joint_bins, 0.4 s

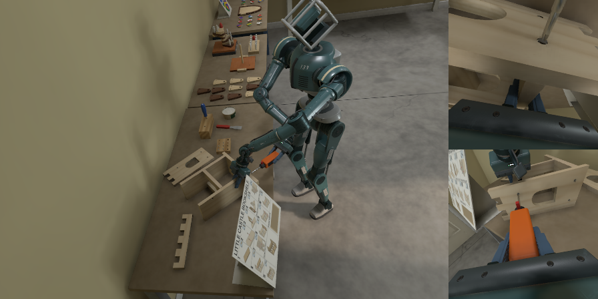R joints 59 -16 -115 78 -1 -84 -71, 423 187 107, 88 18 -44, 21 -98 1, 42. L joints 84 23 -120 56 73 -42 -117, 680 242 106, 50 11 -86, -21 98 1, 18. Torso joints 493. Base. Camera 969 1292 1386, -19 -71 -68, -90 40 -17

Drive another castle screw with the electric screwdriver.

128 128 128 128 128 128 128 75 128 128 128 128 128 128 128 0 128 128 128 128
